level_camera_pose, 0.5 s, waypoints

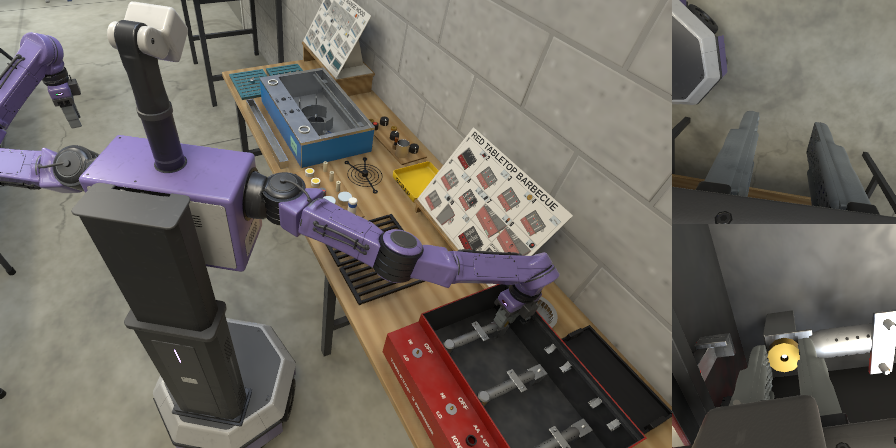R 493 956 583, 0 100 0, -90 0 -44, 24. L -742 736 1090, 0 100 0, -44 0 90, 40. Base. Camera 1052, 4 73 69, 100 -5 0
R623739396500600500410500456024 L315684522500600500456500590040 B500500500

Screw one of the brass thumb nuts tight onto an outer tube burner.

R624739396500600501401500512014
